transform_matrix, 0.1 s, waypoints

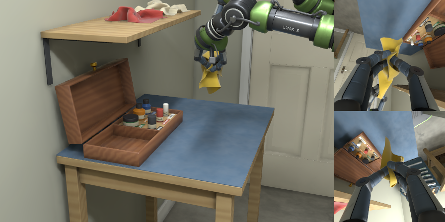R 349 -84 354, 14 31 -94, -91 42 0, 0, tips 0 -5 145, 12 3 147, -12 4 147. L 349 69 275, 11 -63 -77, 99 17 0, 0, tips 0 8 146, 12 -5 146, -12 -4 148. Base. Camera 92 1270 559, 30 -90 -33, -95 -31 0
right matrix: -0.394 -0.908 0.141 0.349 -0.853 0.418 0.313 -0.084 -0.344 0.003 -0.939 0.354; gripper: 0.000; thumb: 0.000 -0.005 0.145; index: 0.012 0.003 0.147; middle: -0.012 0.004 0.147
left matrix: -0.130 0.985 0.113 0.349 0.760 0.172 -0.627 0.069 -0.637 0.004 -0.771 0.275; gripper: 0.000; thumb: 0.000 0.008 0.146; index: 0.012 -0.005 0.146; middle: -0.012 -0.004 0.148
base: 0.000 0.000 0.000

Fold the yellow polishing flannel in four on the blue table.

right matrix: -0.395 -0.908 0.143 0.349 -0.851 0.420 0.316 -0.084 -0.347 0.003 -0.938 0.354; thumb: 0.000 0.012 0.137; index: 0.012 -0.011 0.141; middle: -0.012 -0.008 0.141
left matrix: -0.132 0.985 0.110 0.349 0.762 0.172 -0.624 0.069 -0.634 0.001 -0.773 0.275; gripper: 0.014; thumb: 0.000 0.020 0.145; index: 0.012 -0.020 0.146; middle: -0.012 -0.017 0.146
